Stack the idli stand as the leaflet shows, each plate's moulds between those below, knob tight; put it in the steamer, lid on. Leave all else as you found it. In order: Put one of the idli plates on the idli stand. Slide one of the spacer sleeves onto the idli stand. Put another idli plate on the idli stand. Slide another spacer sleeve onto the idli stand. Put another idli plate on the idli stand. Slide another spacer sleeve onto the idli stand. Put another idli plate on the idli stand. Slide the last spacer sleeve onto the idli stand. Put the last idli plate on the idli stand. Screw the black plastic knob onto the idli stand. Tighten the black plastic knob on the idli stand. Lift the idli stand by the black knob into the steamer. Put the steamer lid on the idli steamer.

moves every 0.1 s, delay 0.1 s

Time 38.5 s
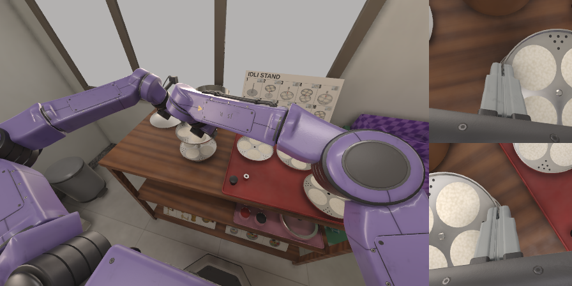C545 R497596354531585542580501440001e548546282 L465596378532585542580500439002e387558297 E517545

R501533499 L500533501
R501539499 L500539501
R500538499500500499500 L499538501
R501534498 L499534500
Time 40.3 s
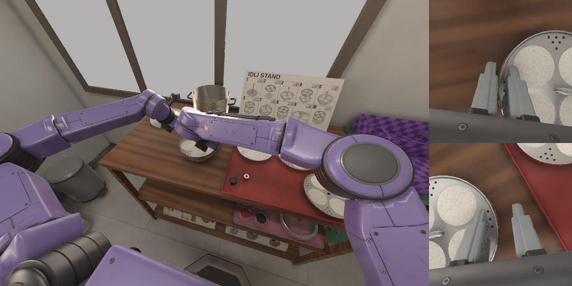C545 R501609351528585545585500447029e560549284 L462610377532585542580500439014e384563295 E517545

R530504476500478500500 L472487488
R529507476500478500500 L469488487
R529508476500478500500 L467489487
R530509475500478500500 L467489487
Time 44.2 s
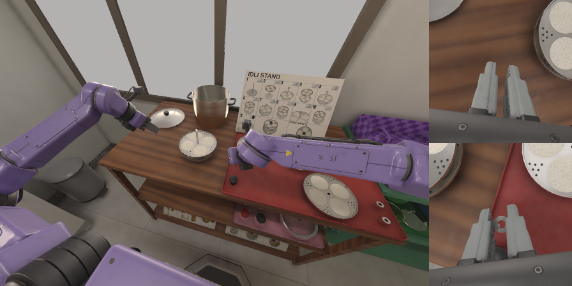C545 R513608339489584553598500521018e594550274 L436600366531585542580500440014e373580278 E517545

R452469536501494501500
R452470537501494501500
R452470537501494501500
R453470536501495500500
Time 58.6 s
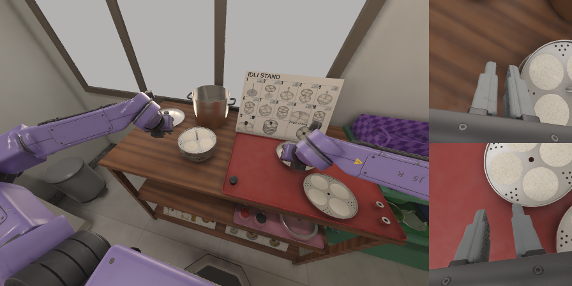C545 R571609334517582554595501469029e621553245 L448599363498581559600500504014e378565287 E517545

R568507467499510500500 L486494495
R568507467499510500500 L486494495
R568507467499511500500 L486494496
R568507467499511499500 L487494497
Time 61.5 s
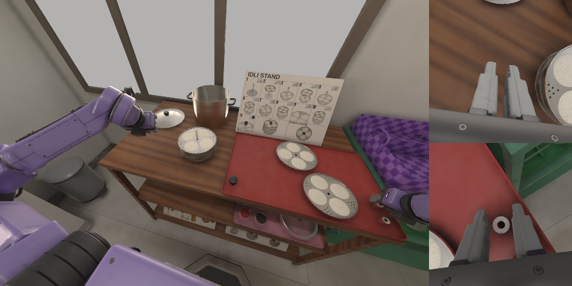C545 R637625302533584543579500439027e627588196 L436594359497581559600500505014e373576280 E517545

hold
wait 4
Re501493499
hold
Re501490499
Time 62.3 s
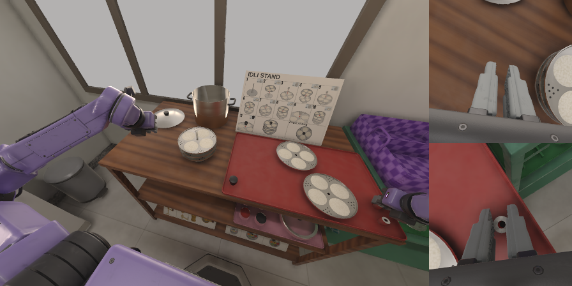C545 R637625302533584543579500439018e627588196 L436594359497581559600500505014e373576280 E517545

hold
Re501490500
R499496500
R497485501
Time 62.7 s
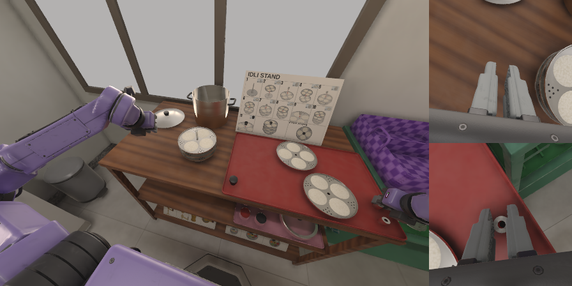C545 R637625302533584543579500439018e628585195 L436594359497581559600500505014e373576280 E517545

R489475505500499500500
R471473512500497500500
R453477520500494500500
R440482525500493500500
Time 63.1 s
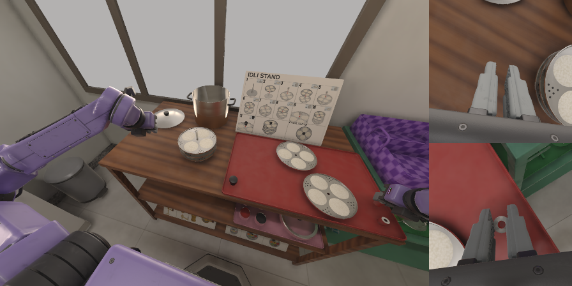C545 R632618304532584544580500440018e629582200 L436594359497581559600500505014e373576280 E517545

R435485528500492500500e509478542
R434487528500492500500e506478547
R433488528500492500500e504480550
R433488528500492501500e499476554
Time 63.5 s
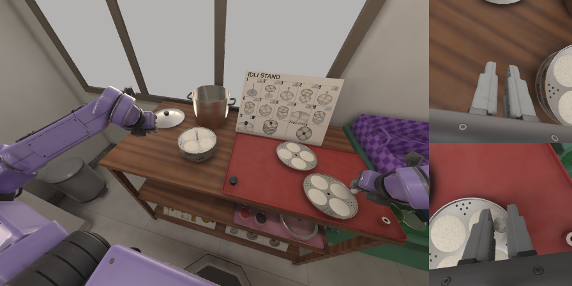C545 R611613313529584546585499447018e631574214 L436594359497581559600500505014e373576280 E517545

R432488528501492501500e495475555
R433488528501491501500e491476555
R433487527501491500500e486477557
R433487527500491500500
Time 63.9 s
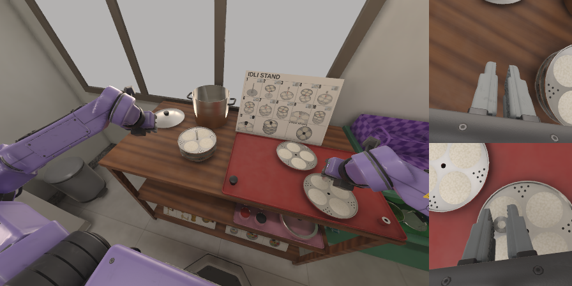C545 R589609322525584549589500455018e629566233 L436594359497581559600500505014e373576280 E517545

R433487528500492500500
R433487528500492501500
R433488528500492501500
R433487528501492501500
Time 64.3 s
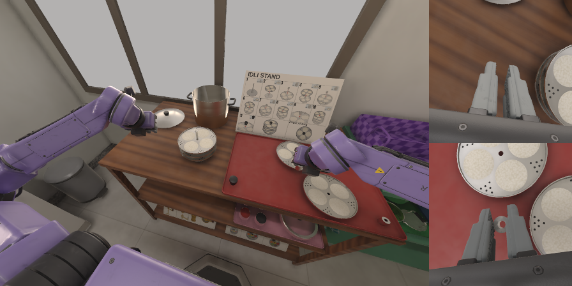C545 R570605329521584550593499462018e622560247 L436594359497581559600500505014e373576280 E517545

R433487528501491500500
R433487528501491500500
R433487528500491500500
R433487528500492500500
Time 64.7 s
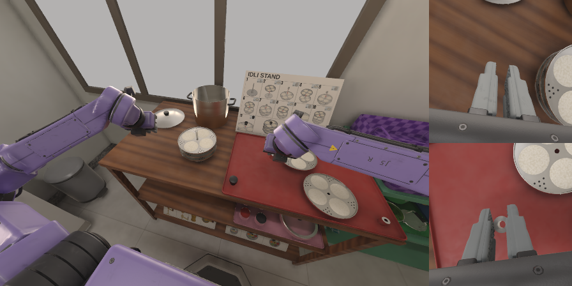C545 R545601339516584552596499472018e606554267 L436594359497581559600500505014e373576280 E517545

R434487528501492501500
R434487528501492501500
R434487528501492501500
R434487528501492500500
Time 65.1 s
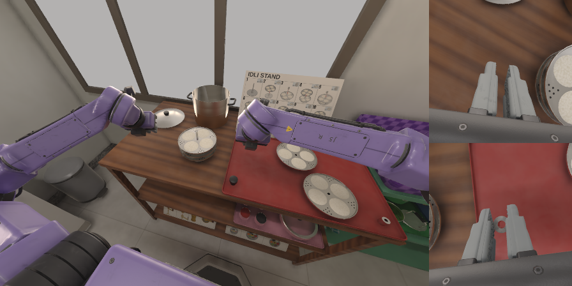C545 R524597348511584553598500481018e588552278 L436594359497581559600500505014e373576280 E517545

R434487528501492500500
R434487529501491500500
R434486529501491500500
R435487528501491501500
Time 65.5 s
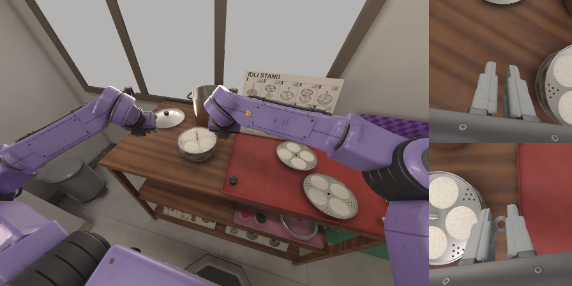C545 R504593355507584553599499488018e573551284 L436594359497581559600500505014e373576280 E517545

R440488526502492501500
R450491522502494501500
R463493517502495500500
R480495511
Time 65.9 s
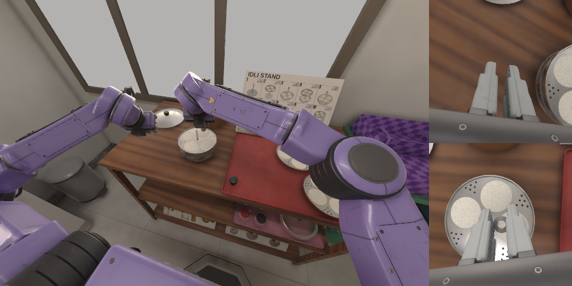C545 R482590364501584554600500498018e547554285 L437594359497581559600500505014e374576280 E517545

R492497506
hold
hold
hold
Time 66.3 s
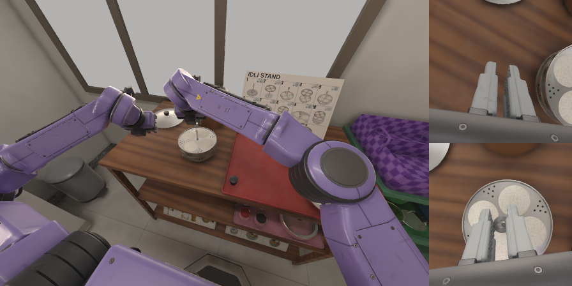C545 R478589366500584554600500500018e544555285 L436594359497581559600500505014e373576280 E517545

R500504500
R500509499
R500513499
R501513499
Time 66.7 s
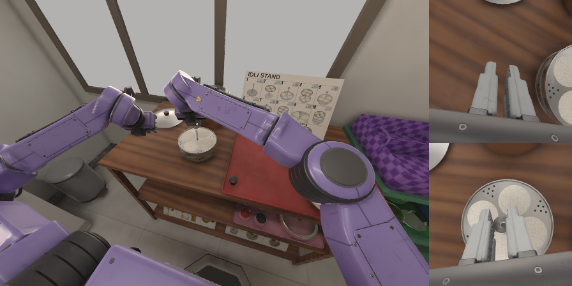C545 R478591366500584555600500500018e544555285 L436594359497581559600500505014e373576280 E517545

hold
hold
R500501500
R500500500
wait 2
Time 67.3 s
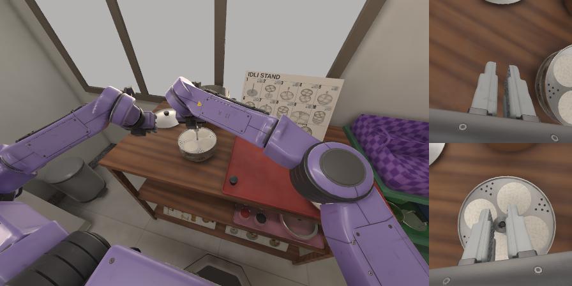C545 R479594366500584555600500500018e545557286 L436594359497581559600500505014e373576280 E517545

R500510500
R500521500
R500530500
R501532500
R500526500
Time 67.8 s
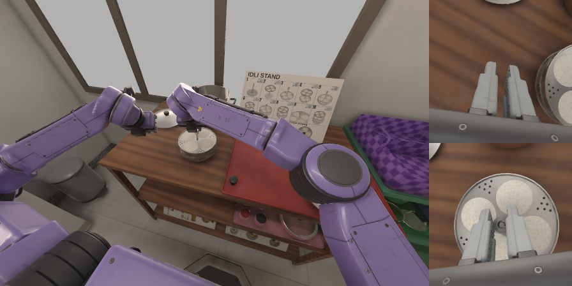C545 R478600366500584555600500500018e546560287 L436594359497581559600500505014e373576280 E517545

R500520500500500500514
R500511500
hold
hold
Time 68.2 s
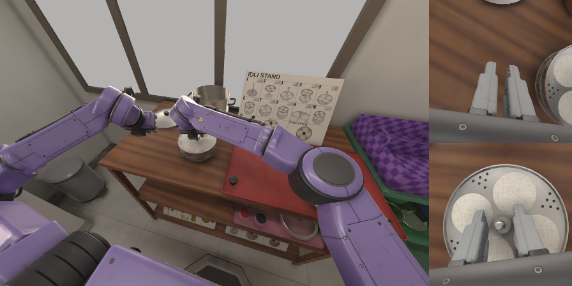C545 R478606366500584555600500500032e547562288 L436594359497581559600500505014e373576280 E517545

hold
hold
R500488496
R500475491
R500459482
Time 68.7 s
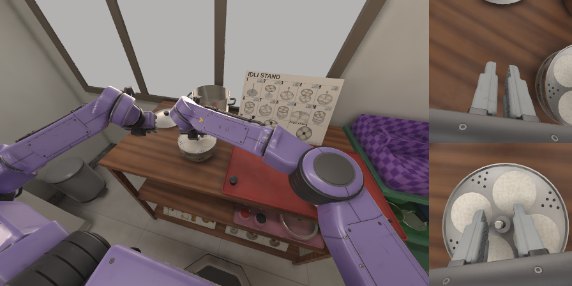C545 R478604365500584555600500500032e548561287 L436594359497581559600500505014e373576280 E517545

R504452475500500500482 L502499499
R518461471500502500500 L513501496500501500500
R537477470500503500500e547482495 L526503492500502500500
R553494472499504500500 L544505488499504500500
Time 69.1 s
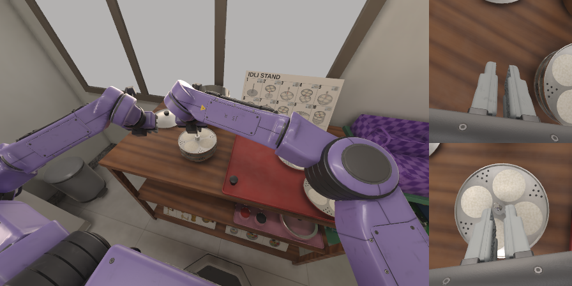C545 R481591358501584555600500499014e552554286 L438594359498581559600500504014e374575281 E517545

R563504474499505500500 L557507484499505500500e518463523
R566510475499505500500 L565508482499505500500
R566512474499505500500 L568510480499506500500
R565513474499505500500 L569509480500506500500
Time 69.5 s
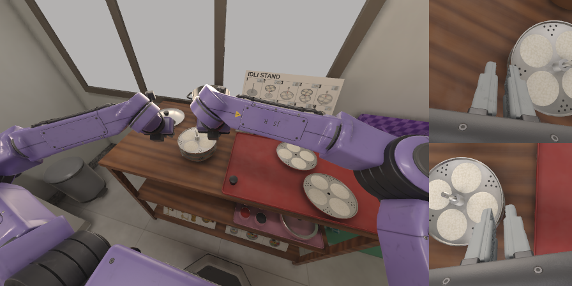C545 R500592349503583555600500494014e571551284 L456596354500581558600500499014e378564287 E517545

R566513474499505500500 L569509480500506500500
R566513475499505499500 L570509480500506499500
R566513475499505499500 L570509480499506499500
R566512475499505499500 L569509480499506499500
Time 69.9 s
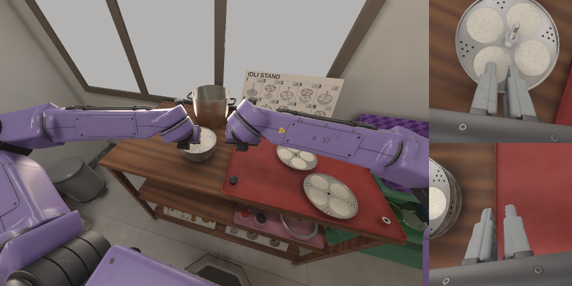C545 R524596341506583555599500489014e596552274 L481600347504581558600501493014e396547301 E517545

R566512475500506500500 L569509480499506499500
R566512474500505500500 L569509480499506499500
R566513474500505500500 L570509480499506499500
R565513474499505499500 L570509480499506499500
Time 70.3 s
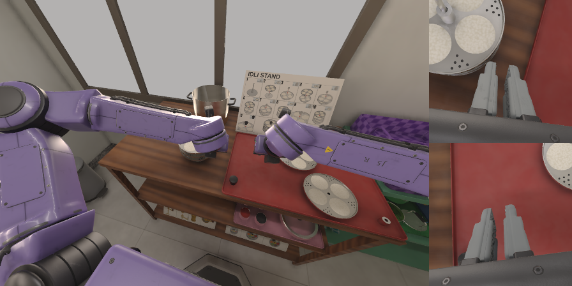C545 R545599333509583555599500483014e613556260 L503603341507582557599501486014e417541309 E517545

R565513475499506499500 L569509480500506500500
R565512475499505500500 L569509480500506500500
R566512475499505500500 L569508480500506499500
R566512475500505500500 L570509480499506499500
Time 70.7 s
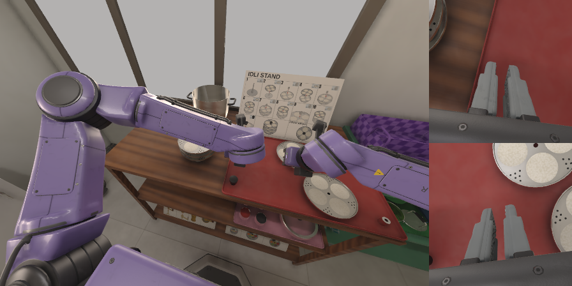C545 R566603325512583554598500478014e625562242 L525606335510582556598501480014e439540314 E517545

R566512474500505499500 L570508480499506499500
R565512475500505499500 L569509480499506499500
R565512474499505500500 L569508480500506499500
R564512475499505500500 L569508480500506499500
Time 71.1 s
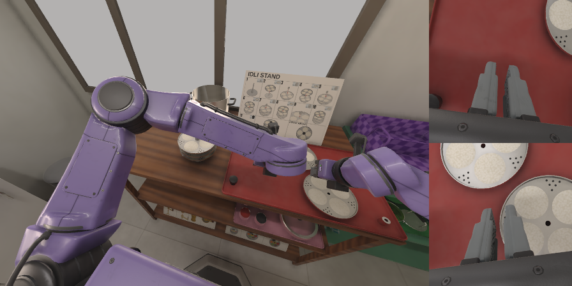C545 R588607317515583554596500473014e631570222 L548609329514583554597501474014e460543313 E517545

R564512475499506500500 L569508480500506499500
R563511475500505499500 L568508481500506499500
R560511476500505499500 L564508482500506499500
R551509480500504500500 L554507485500505499500
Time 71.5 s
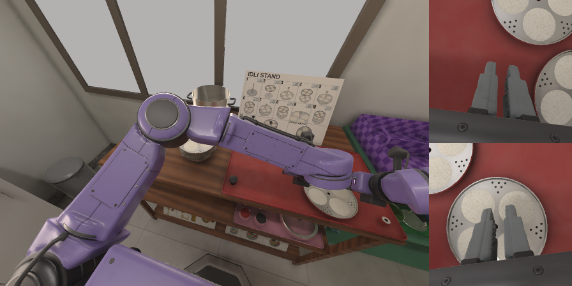C545 R608611309518583552595500468014e630579204 L570612323517583553595501468014e479549306 E517545

R539507485500503500500 L542504488500504499500
R523504491 L525502493
hold
hold
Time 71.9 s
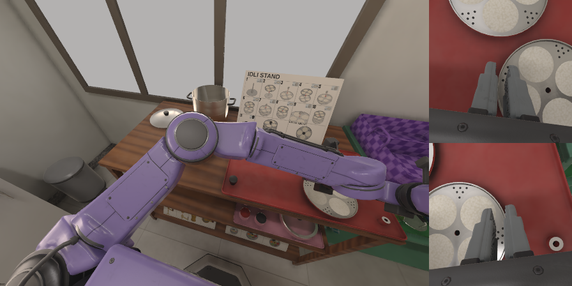C545 R619613305519583552594500465014e628582197 L580613320519583552594500465014e488553301 E517545

R500500500
hold
hold
R500510500 L501510501
R499520500500501500500 L501519502
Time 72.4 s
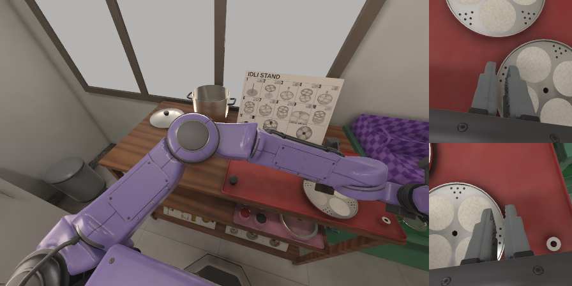C545 R619613305519583552594500465014e628582197 L581613320520583552594500465014e488553301 E517545

R499525500 L501525502
R500523500 L500522501
R500518500 L500518500500501500500
R500515500 L500515500
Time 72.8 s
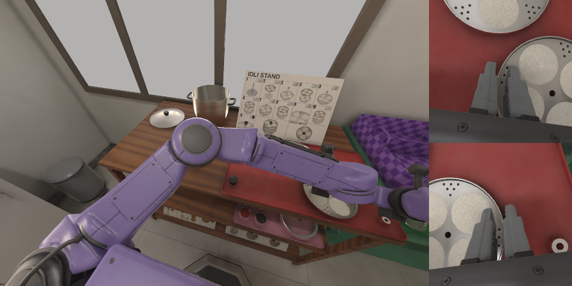C545 R619620305520583552593500464014e628583196 L581620320519583552594500465014e489557302 E517545

R499510500
R500506500 L500506500
hold
R500501500500500500486 L500501500500500500486
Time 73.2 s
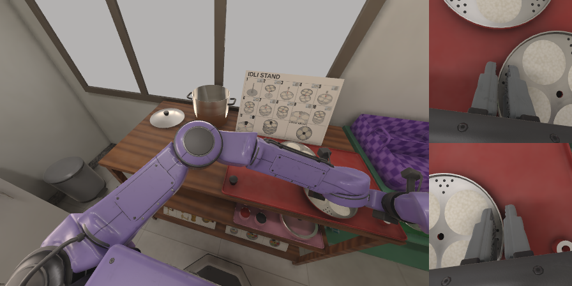C545 R619623305520583552593500464014e628583195 L581623320520583552593500464014e489558303 E517545

hold
L499501501
hold
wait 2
R500489501 L498489502
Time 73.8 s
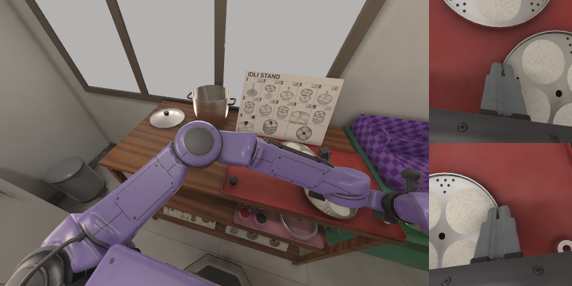C545 R619623306519583552594500465002e628583196 L581623320520583552593499464002e489558303 E517545

R496477503 L494477504
R483468509 L481468510
R468468515 L465469515500499501500
R455473521500499499500 L453474521
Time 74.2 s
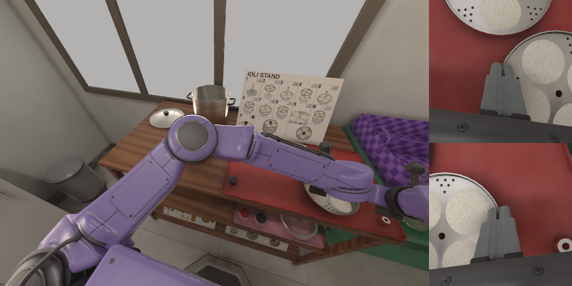C545 R614616308519583552593501464002e629581200 L577616322520583552593500464002e484553305 E517545

R450478525 L447479524500498501500
R448481526e505476553 L445482525
R447483525500499500500 L444482524
R446483525500499500500 L444483524500498501500
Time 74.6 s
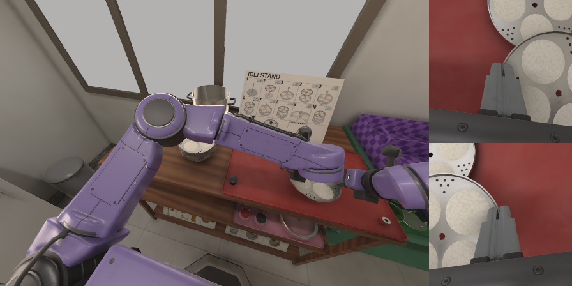C545 R598609315519583552594500465001e631573216 L560609329520583552594500465002e468547312 E517545

R446483525 L444483525
R446483526500499500500 L444484525
R446483526 L444484525
R447483526501498500500 L444484525500498501500
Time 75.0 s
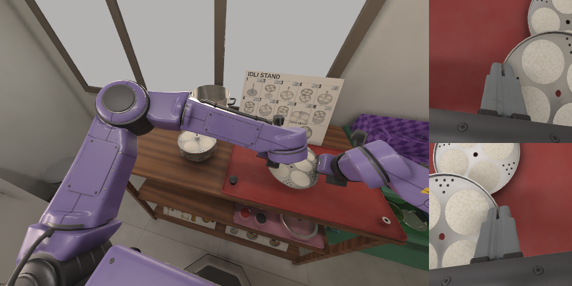C545 R580604323518584552594500466001e628565234 L543604337519583553594499466002e450543315 E517545

R447482525 L444483524
R447483525 L445483524
R447482525500499499500e469481551 L445483524500498501500
R447483525 L444484525
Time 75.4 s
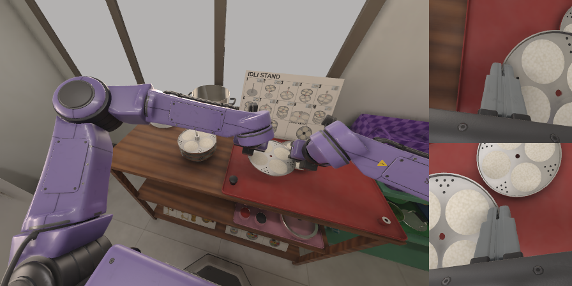C545 R563599332518583552595500468001e619557251 L525599345519583553595500467002e432542315 E517545

R446483525500499500500 L444484525
R446483525 L444484525
R447483524501499500500 L445483524500498501500
R447483525 L445483524
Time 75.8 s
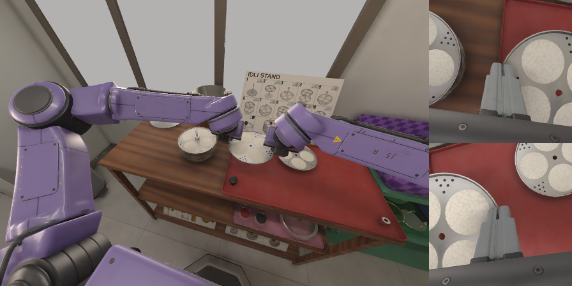C545 R546594340517584552595500469001e607553265 L508594352518583553595499468002e415544311 E517545

R449484524 L447484523
R455486521500499500500 L453486520
R464488516 L462489516
R478492510 L476492510500499501500
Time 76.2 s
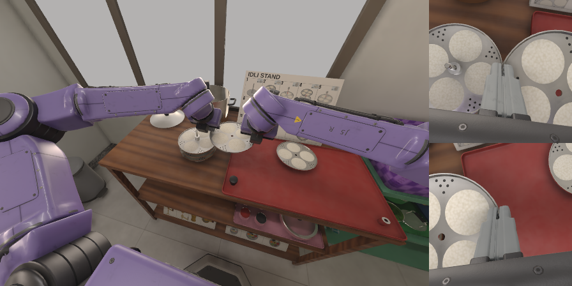C545 R532590346517584552595500469001e596550273 L494590358518583553595499469002e405547306 E517545

hold
hold
L499499501
hold
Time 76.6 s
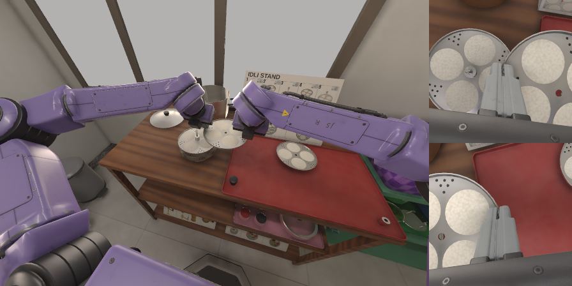C545 R527589348516584552595500470001e590549276 L489588360517583553595500470002e400548304 E517545

hold
R489499505 L487500506
R476499511 L474500512
R460500517 L459500519
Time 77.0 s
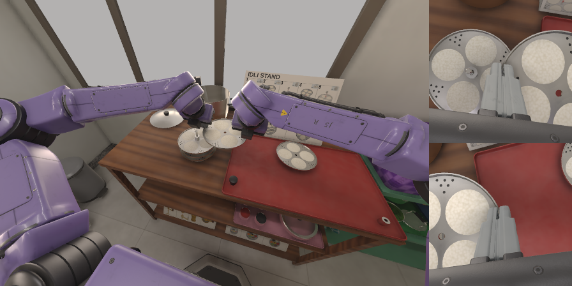C545 R524589349516584552595501470001e587549277 L486588361517583553595500470002e398549304 E517545

R450501521 L448501523500500500500
R446501523 L444501524
R447501522501501499500 L445501524
R455503519 L453503521500500501500
